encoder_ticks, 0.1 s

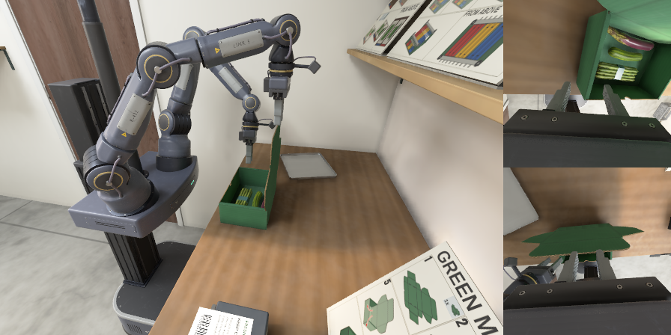R joints -38 47 -19 40 -5 103 24, 533 -17 1169, 0 0 -100, -1 -100 0, 30. L joints -21 22 -21 114 9 45 3, 408 142 938, 2 -32 -95, 12 -94 32, 55. Torso joints 500. Base. Camera 593 -679 1381, -18 85 -50, 98 21 0
1611,2577,1834,2506,1991,3222,2324,30,1811,2297,1815,3343,2147,2557,2077,55,500,0,0,2048

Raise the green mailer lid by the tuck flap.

1612,2575,1834,2509,1991,3219,2323,30,1880,2319,1844,3342,2166,2550,1937,55,500,0,0,2048
